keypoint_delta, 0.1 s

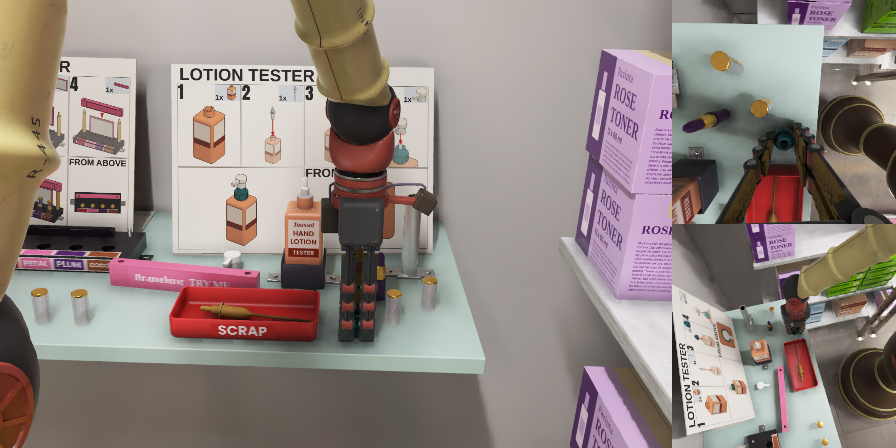R 37 466 807, 0 100 1, 4 1 -100, 30. Camera 487, 1 38 92, 100 -2 0

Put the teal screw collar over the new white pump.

R500493501501500470499500528
